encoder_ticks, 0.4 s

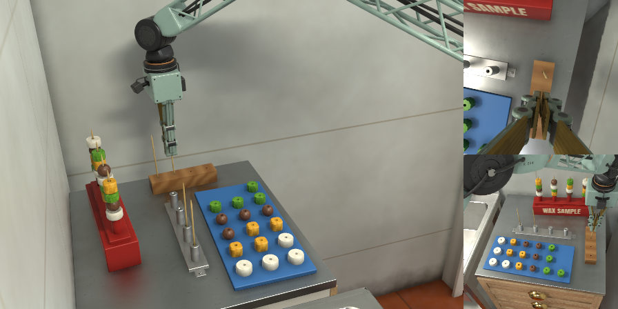R joints -46 61 60 0 61 -47, 727 727 1025, -2 -2 -100, 100 5 -2, 3. Torso joints 255. Camera -581 931 1689, 85 -25 -47, -30 -95 -3
1523,2737,2729,2049,2743,1516,3,255

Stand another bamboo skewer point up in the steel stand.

1523,2729,2725,2050,2756,1516,0,255
